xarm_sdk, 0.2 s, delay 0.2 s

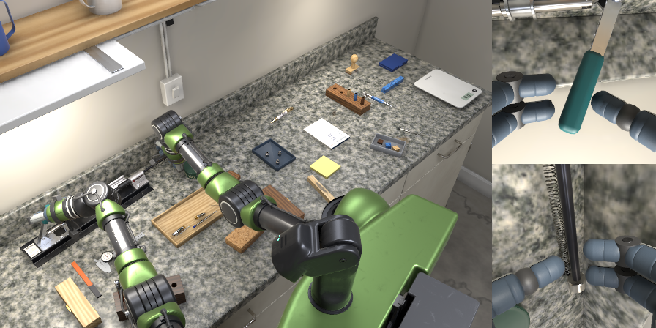R 838 -436 45, 61 -28 -74, 75 -10 66, 14, tips 0 -16 128, 12 15 130, -12 16 130. L 910 -14 117, 82 0 -58, 14 97 21, 27, tips 0 22 130, 12 -22 131, -12 -22 131. Base. Camera -104 412 1206, 42 -58 -70, -81 -58 -1
right.set_servo_cartesian([838.2, -436.4, 45.0, 138.5, 8.4, 74.7])
right.set_gripper_position(96)
right.move_thumb(0.0, -15.8, 128.3)
right.move_index(11.5, 15.3, 130.1)
right.move_middle(-11.5, 15.7, 129.9)
left.set_servo_cartesian([910.1, -14.0, 116.5, 160.3, 52.2, 156.0])
left.set_gripper_position(181)
left.move_thumb(0.0, 22.0, 130.1)
left.move_index(11.5, -21.9, 130.9)
left.move_middle(-11.5, -21.9, 130.9)
base.move(0.0, 0.0, 0.0)

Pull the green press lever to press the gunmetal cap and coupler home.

right.set_servo_cartesian([844.1, -441.8, 34.7, 138.7, 8.9, 73.8])
right.set_gripper_position(104)
right.move_thumb(0.0, -16.8, 129.3)
right.move_index(11.5, 16.3, 130.1)
right.move_middle(-11.5, 15.7, 130.9)
left.set_servo_cartesian([910.2, -14.1, 116.1, 160.4, 52.2, 156.0])
left.move_thumb(0.0, 22.0, 130.0)
left.move_middle(-11.5, -22.1, 131.0)
